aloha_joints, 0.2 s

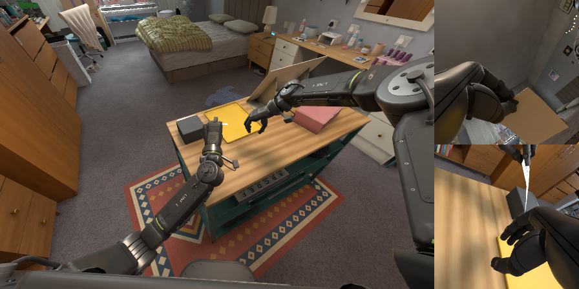R joints 109 21 -147 66 -2 45 94, 598 -132 952, 0 0 -100, 18 98 0, 28, tips 13 19 105, 17 60 105, 3 60 105, -10 60 102, -23 62 92. L joints 14 6 -40 107 -73 -43 73, 564 18 1014, 93 0 -37, -37 0 -93, 0, tips 13 -35 103, 20 -41 105, 5 -41 105, -9 -36 47, -18 -35 43. Torso joints 735. Base. Camera 122 -2 1405, 66 4 -75, 5 -100 0
[0.238, 0.109, -0.704, 1.859, -1.279, -0.749, 1.277, 0.00, 0.013, -0.035, 0.103, 0.020, -0.041, 0.105, 0.005, -0.041, 0.105, -0.009, -0.036, 0.047, -0.018, -0.035, 0.043, 1.902, 0.363, -2.560, 1.158, -0.038, 0.780, 1.640, 0.35, 0.013, 0.019, 0.105, 0.017, 0.060, 0.105, 0.003, 0.060, 0.105, -0.010, 0.060, 0.102, -0.023, 0.062, 0.092, 0.735, 0.000, 0.000, 0.000]

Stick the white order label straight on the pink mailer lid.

[0.245, 0.102, -0.705, 1.846, -1.280, -0.748, 1.278, 0.00, 0.019, -0.070, 0.080, 0.012, -0.018, 0.091, 0.003, -0.022, 0.091, -0.009, -0.036, 0.047, -0.018, -0.035, 0.043, 1.892, 0.363, -2.557, 1.139, -0.037, 0.793, 1.635, 0.36, 0.013, 0.019, 0.105, 0.017, 0.060, 0.105, 0.003, 0.060, 0.105, -0.010, 0.061, 0.102, -0.023, 0.062, 0.092, 0.735, 0.004, -0.050, 0.034]
